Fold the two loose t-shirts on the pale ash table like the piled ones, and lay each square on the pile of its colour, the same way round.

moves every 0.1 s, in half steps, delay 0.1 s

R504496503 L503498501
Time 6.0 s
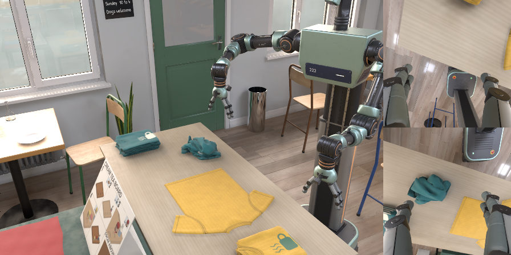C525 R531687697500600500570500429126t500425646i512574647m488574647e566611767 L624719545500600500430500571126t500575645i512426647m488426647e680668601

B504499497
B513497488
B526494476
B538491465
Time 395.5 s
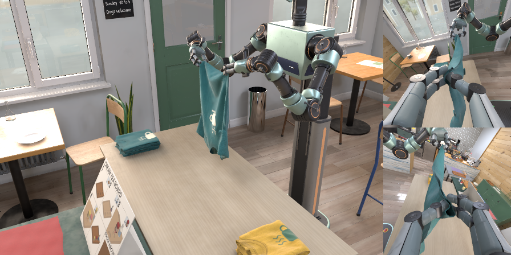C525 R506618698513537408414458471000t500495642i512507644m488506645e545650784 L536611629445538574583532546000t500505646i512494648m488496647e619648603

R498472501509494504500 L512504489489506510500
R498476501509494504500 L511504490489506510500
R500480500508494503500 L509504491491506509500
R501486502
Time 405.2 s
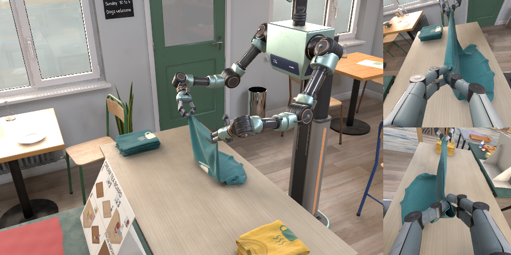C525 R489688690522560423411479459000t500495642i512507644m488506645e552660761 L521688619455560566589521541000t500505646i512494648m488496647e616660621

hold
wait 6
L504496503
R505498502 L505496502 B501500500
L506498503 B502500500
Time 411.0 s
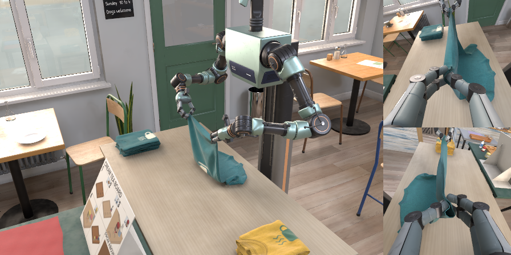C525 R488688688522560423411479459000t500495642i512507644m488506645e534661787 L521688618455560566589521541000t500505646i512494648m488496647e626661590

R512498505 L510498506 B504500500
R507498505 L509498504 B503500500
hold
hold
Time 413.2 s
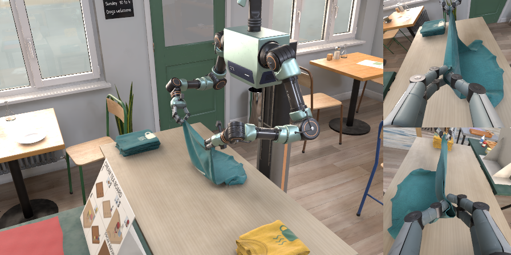C525 R480697685521562425411481459000t500495642i512507644m488506645e532670773 L512696615456563564589520542000t500505646i512494648m488496647e613670600

R463534486 L465536485496498497500
R462536484504500500500 L463538486496498497500
R464536483505502502500 L463536486496498497500
R461538482505502502500 L460538485495498496500
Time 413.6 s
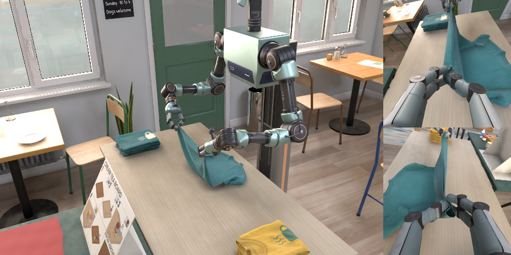C525 R471704682521565427411482458000t500495642i512507644m488506645e528673762 L505704611457565563589519542000t500505646i512494648m488496647e602674604

R462540484505500502500 L462540484
R461542482505500502500 L459544483496498497500
R461542482505502502500 L461544482495498496500
R461542482505502502500 L462542484495500496500
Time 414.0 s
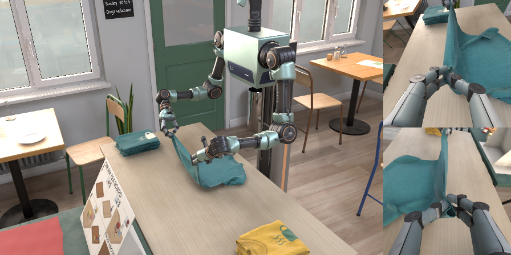C525 R463713678521567429411482457000t500495642i512507644m488506645e523675752 L496713608458567561589518542000t500505646i512494648m488496646e591675607

R461544482504502500500 L462544484495500496500
R461546482506500499500 L464544483495498496500
R464546483506500499500 L464544483495498496500
R466544482507502501500 L466544482495498496500
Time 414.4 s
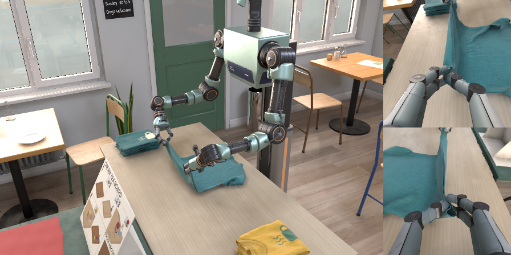C525 R455723674521570431411485457000t500495642i512507644m488506645e515674743 L488723604460570559589515542000t500505646i512494648m488496646e580674607

R468544483 L467544484
R469542485504502500500 L469544485498500496500
R470542486504500500500 L470542486497500495500
R473540487507500501500 L473540487495498496500
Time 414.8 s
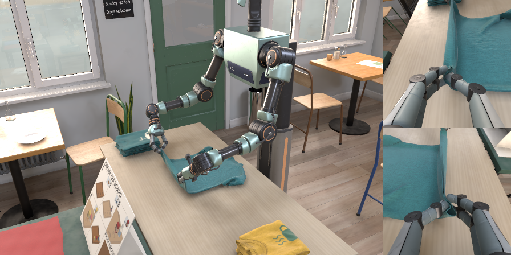C525 R448733671521572434410487458000t500495642i512507644m488506645e507671735 L481733601462572558590514542000t500505646i512494648m488496646e569671605

R476540488 L476538488495498496500
R478536489504502500500 L478536489
R482534491504502500500 L480534492496500497500
R482530491505500502500 L485532492495500496500
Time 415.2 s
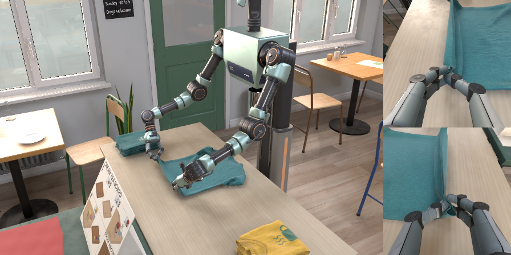C525 R442741668521574436410488457000t500495642i512507644m488506645e498665728 L475741598463574556590512543000t500505646i512494648m488496646e558666603

R485528492505500502500 L485528492
R487522493504500500500 L487522493496498497500
R496512497 L495512498
hold
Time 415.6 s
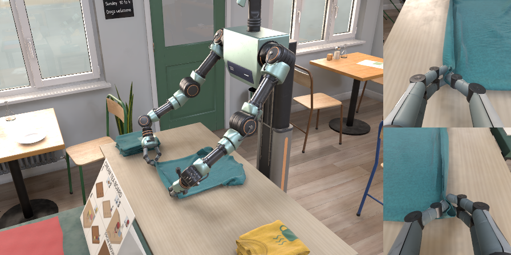C525 R439747666521576438410490457000t500495642i512507644m488506645e488656722 L472747597465576555590511543000t500505646i512494648m488496646e549659600

R506498503
hold
hold
hold
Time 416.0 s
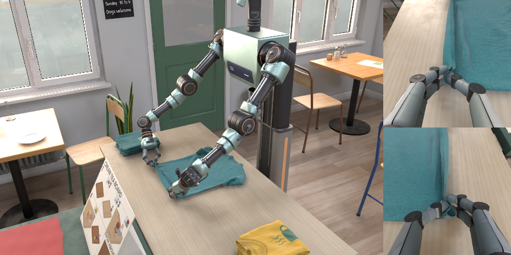C525 R439748666521576438410490457000t500495642i512507644m488506645e488656722 L472747597465576554590511543000t500505646i512494648m488496646e549659600

hold
hold
hold
hold
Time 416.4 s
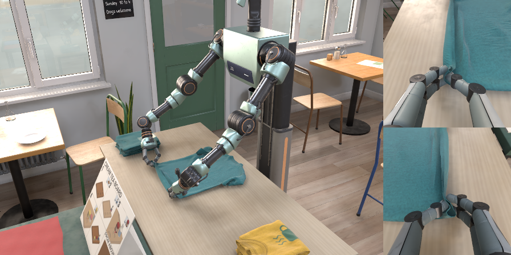C525 R439748666521576438410490457000t500495642i512507644m488506645e488656722 L472748597465576554590511543000t500505646i512494648m488496646e549659600

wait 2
R503494501e512514505 L503496501e491496496
Re519530510 Le500510500
Re531548515 Le511528503
Re541568521 Le523548508
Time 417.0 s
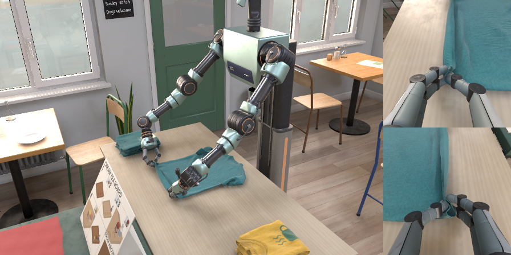C525 R439748666521576438410490457000t500495642i512507644m488506645e488656722 L472747597465576554590511543000t500505646i512494648m488496646e549659600

Re542572523 Le523550508
Re542572523 Le523550508
Re542572523 Le523550508
Re542572523 Le523550508
Re542572523 Le523550508
Re542572523 Le523550508
Re542572523 Le523550508
Re542572523 Le523550508
Re542572523 Le523550508
Re542572523 Le523550508
Re542572523 Le523550508
Re542572523 Le523550508
R503492501e542572523 Le523550508
Re542572523 Le523550508
Re542572523 Le523550508
Re542572523 Le523550508
Re542572523 Le523550508
R504496503
hold
R503492501 L504494503
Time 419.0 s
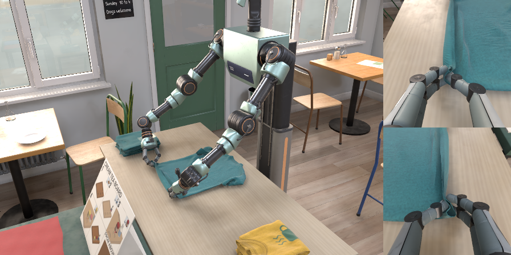C525 R439748666521576438410490457000t500495642i512507644m488506645e488655722 L472747597465576554590511543000t500505646i512494648m488496646e549659600

R505486502499500503500 L506486503499500503500
R511478503498500505500 L509480504497500504500
R514474506498500505500 L512474505497500504500
R514472506498500505500 L512472505498500505500
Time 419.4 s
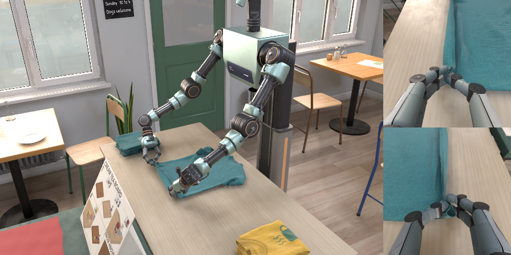C525 R440744667519576438411487457000t500495642i512507644m488506645e496663726 L473744597463576553589513543000t500505646i512494648m488496646e556664603

R511474503497502504500 L509476504498500505500
R508480503497502504500 L506482503
hold
L503496501
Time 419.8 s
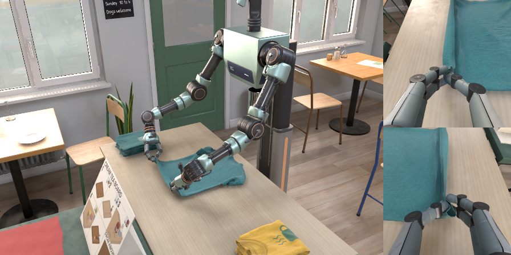C525 R441741667516576437411484458000t500495642i512507644m488506645e502667729 L474741598462576553589515543000t500505646i512494648m488496646e561667605

hold
hold
L503496501
hold
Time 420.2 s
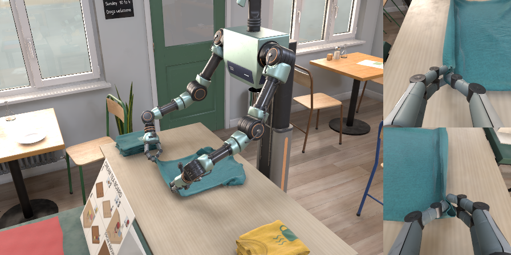C525 R441741667516576437411484458000t500495642i512507644m488506645e502667729 L474741598462576553589515543000t500505646i512494648m488496646e561667604

hold
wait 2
R503496501
Re501512502 Le502512499
R503496501e504524503 L503496501e507524501
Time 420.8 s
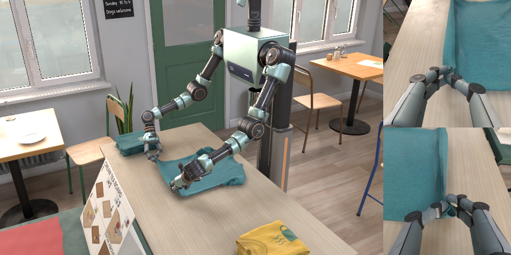C525 R441740667516576437411484458000t500495642i512507644m488506645e502668730 L474741598462576553589515543000t500505646i512494648m488496646e561668605

Re505532504 L503496501e510534502
Re506534506 Le507536501
Re506540506 Le509540500
Re504542507 Le509544500
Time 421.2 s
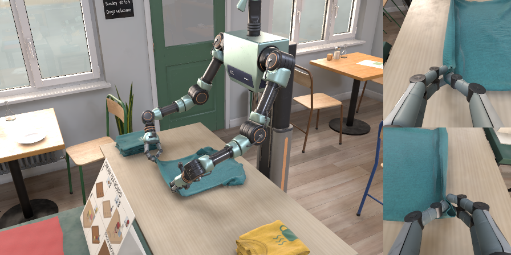C525 R441741667516576437411484458000t500495642i512507644m488506645e504676731 L474740598462576553589515543000t500505646i512494648m488496646e564676605

Re504544507 Le508544498
Re501544506 Le506544499
Re500542504 Le505542497
Re498542505 Le503542496
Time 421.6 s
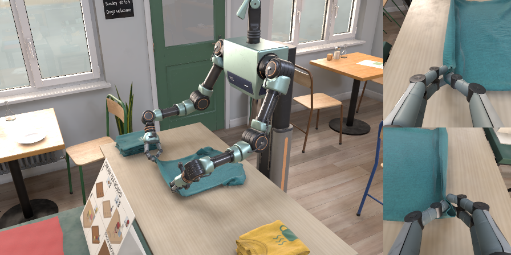C525 R441740667516576437411484458000t500495642i512507644m488506645e505685733 L474740598462576553589515543000t500505646i512494648m488496646e566686605

Re497542504 Le503542496
Re497542504 Le503542496
Re495538503 L503498501e500538496
Re494530501 Le500532496
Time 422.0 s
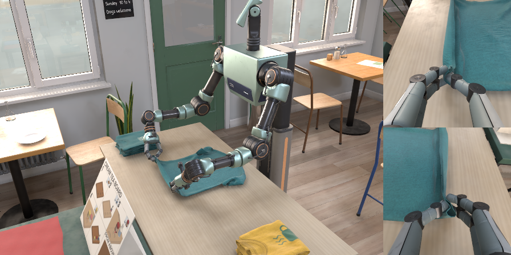C525 R441740667516576437411484458000t500495642i512507644m488506645e506694734 L474740598462576553589515543000t500505646i512494648m488496646e567694605

Re494524501 L503500501e498526496
R501500502e496518500 Le496518497
Re496512500
hold
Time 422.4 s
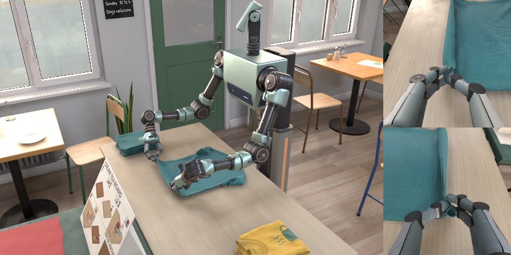C525 R441741667516576437411484458000t500495642i512507644m488506645e505699735 L474741598462576553589515543000t500505646i512494648m488496646e567699604

hold
hold
hold
R495504498501500497500 L495504498502500499500
R488510495502500495500 L486510496503502496500
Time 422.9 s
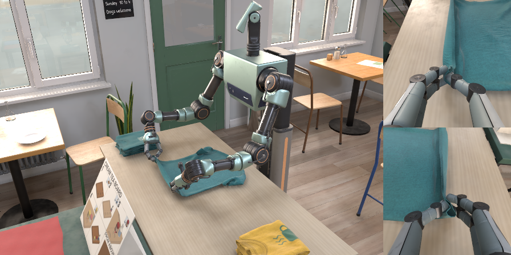C525 R441741667516576437411484458000t500495642i512507644m488506645e505698734 L474741598462576553589515543000t500505646i512494648m488496646e566699604

R482514491503498494500 L481514494503502494500
R479518491504498491500 L478518493503500492500
R477516492504500491500 L477518492503500492500
R478516493504500491500 L478516493503500492500
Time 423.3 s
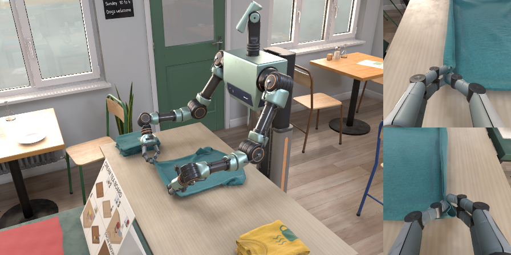C525 R437744666522576439410491457000t500495642i512507644m488506645e498694730 L470744596466576555590510543000t500505646i512494648m488496646e559695602

R481514494503500494500 L481514494503500492500
R486510494503502494500 L486510494503498494500
R494498497503506492500 L492496497505494493500
R499482498502510490500 L498482501507490492500
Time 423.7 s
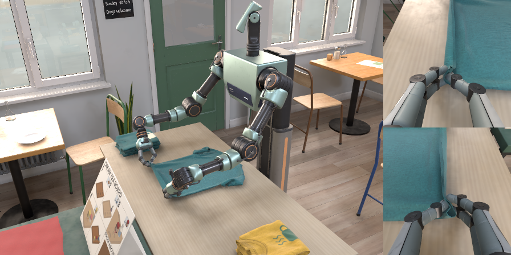C525 R433747664525576440409497458000t500495642i512507644m488506645e492690726 L466747595470576557590504543000t500505646i512494648m488496646e552690601

R506474499502514487500 L501474506508486489500
R508474498504518486500 L502474508508484489500
R510476493503520485500 L501476511510480488500
R511476490504520482500 L500476513511480487500
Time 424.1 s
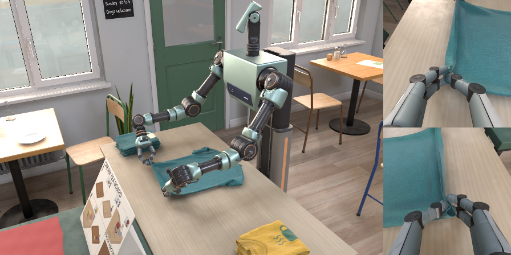C525 R434743664525575439406506468000t500495642i512507644m488506645e493691727 L465743596469575558585495552000t500505646i512494649m488497646e553691601

R511476487505520479500 L498478517512478485500
R511478487505522479500 L497480520513478482500
R515480485505524479500 L498480522513476482500
R517482484507524478500 L498480522513476482500
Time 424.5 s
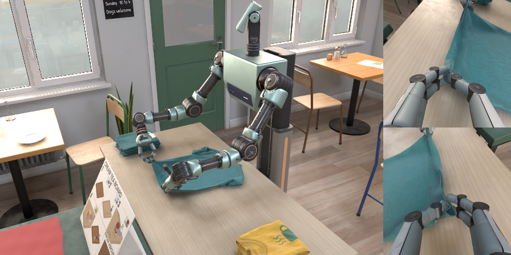C525 R435738661527574438404521483000t500495642i512507644m488506645e495691726 L465739599469574560574480564000t500504646i512494648m488497646e553692603

R517484482506524477500 L497484524515474481500
R517486482506526477500 L495486525515474481500
R519490481508526476500 L496490527515474481500
R519492481508526476500 L496490527514474479500
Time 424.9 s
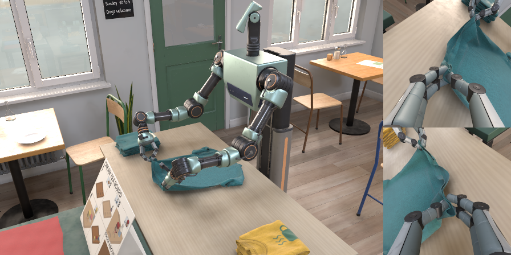C525 R439736657527572436407537501000t500495642i512507644m488505644e497693725 L464736604468572561558464573000t500504646i512494648m488497646e554693605

R518494479508526476500 L496494527516474478500
R517496480508526476500i500487494 L497498524516474478500
R517498480508526476500 L497500524516474478500
R517502482508526476500 L496502527516474478500
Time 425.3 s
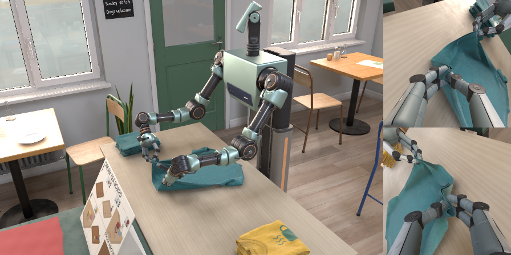C525 R442735653528571435417552521000t500495642i512507644m488505644e499694722 L463735609467571563537448577000t500504646i512494648m488498646e553694608

R517504482506524477500 L497504524515476481500
R517506484506522477500 L498506522515476481500
R515510485506522477500 L497508520513478482500
R513512486507522478500 L497512520513478482500
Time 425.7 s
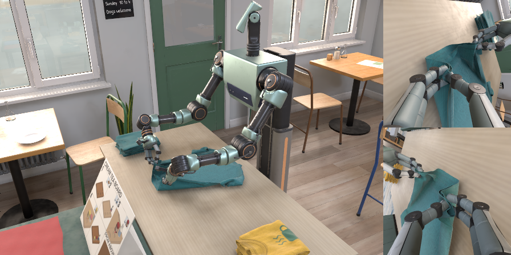C525 R445736649529569433432564536000t500496642i512507644m488505644e501695721 L462736614466569564515436576000t500504646i512494648m488498646e553695611

R513514486507520478500 L499516519513480482500
R512516489505520479500 L499518516513482482500
R510518493506518481500 L499518512512482485500
R506520494505516484500 L500518509510484485500
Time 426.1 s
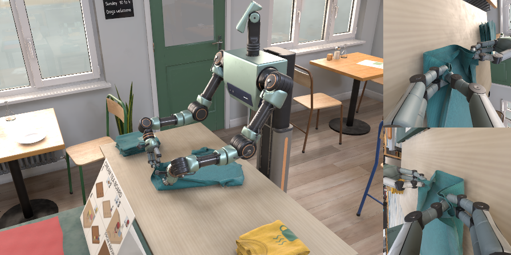C525 R447740646529567432449571548000t500496642i512507644m488505644e503695719 L461740618466567566496429570000t500504646i512494648m488498646e553695613

R504520495503514485500 L502520508510486488500
R505520497502512487500 L500518504508488489500
R503512501501506493500 L501512502
R503502501501502497500
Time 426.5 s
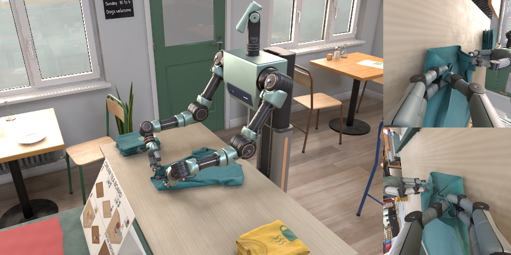C525 R448744645530566431461575554000t500496642i512507644m488505644e502695719 L460744619466566567483426565000t500504646i512494649m488498646e552695613

L503498501500498500500
hold
hold
hold
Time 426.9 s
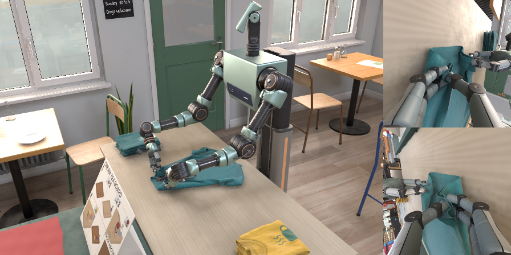C525 R448744645530566431461575554000t500496642i512507644m488505644e502695719 L461744619465566567482425564000t500504646i512494649m488498646e553695613

R500500504 L503500496
R497502506 L503502494
R495502507 L504502491
R494502510 L503502489
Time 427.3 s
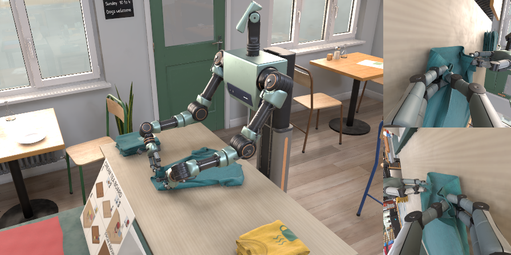C525 R447745646530566431461575554000t500496642i512507644m488505644e501694719 L461745618465566567482425564000t500504646i512494649m488498646e553695612

R494504510 L503504489
R494504510 L503504489
R495502507 L504502491
R497500506t500515492 L503500494t500475485i500523488m500517491
